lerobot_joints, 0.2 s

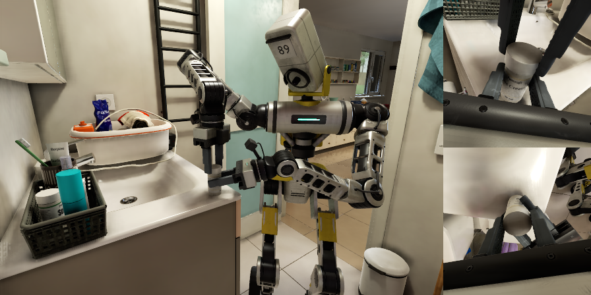R joints -19 136 18 116 -52 67 147, 371 -287 83, 0 0 -100, -92 39 0, 41. L joints 42 -9 -59 91 -129 44 -15, 372 -288 42, 12 -96 -26, -99 -13 0, 37. Torso joints 313. Camera 955 -129 297, -94 -22 -25, -22 98 -2
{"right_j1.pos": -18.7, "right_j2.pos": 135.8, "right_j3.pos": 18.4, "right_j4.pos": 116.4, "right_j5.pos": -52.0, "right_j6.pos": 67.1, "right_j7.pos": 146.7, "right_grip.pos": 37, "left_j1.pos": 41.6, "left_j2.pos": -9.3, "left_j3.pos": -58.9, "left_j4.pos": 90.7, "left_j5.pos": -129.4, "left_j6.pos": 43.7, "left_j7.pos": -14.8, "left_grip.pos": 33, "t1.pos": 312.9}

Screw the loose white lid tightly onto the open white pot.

{"right_j1.pos": -18.1, "right_j2.pos": 137.4, "right_j3.pos": 16.9, "right_j4.pos": 116.5, "right_j5.pos": -50.7, "right_j6.pos": 65.6, "right_j7.pos": 157.7, "right_grip.pos": 28, "left_j1.pos": 41.1, "left_j2.pos": -9.5, "left_j3.pos": -58.8, "left_j4.pos": 91.2, "left_j5.pos": -131.1, "left_j6.pos": 43.9, "left_j7.pos": -13.5, "left_grip.pos": 25, "t1.pos": 312.0}
